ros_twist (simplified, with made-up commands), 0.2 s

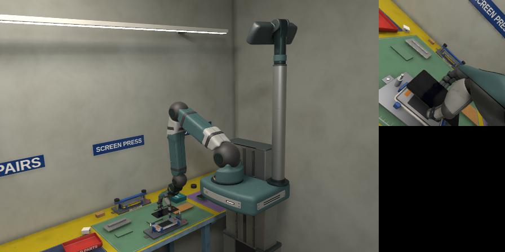R 99 -435 101, 3 -2 -100, 2 -100 2, 62, tips 15 5 124, 21 83 125, 4 83 125. Base. Camera 970 868 871, -62 -76 -19, -77 64 -4

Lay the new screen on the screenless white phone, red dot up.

twist: {linear: {x: 0.005, y: 0.014, z: -0.123}, angular: {x: 0.00, y: 0.00, z: 0.00}}
gripper: {position: 0.048}
thumb: {thumb_x: 0.000, thumb_y: 0.000, thumb_z: 0.000}
index: {index_x: 0.000, index_y: 0.000, index_z: 0.000}
middle: {middle_x: 0.000, middle_y: 0.000, middle_z: 0.000}
cmd_vel: {linear: {x: 0.000, y: 0.000}, angular: {z: 0.00}}
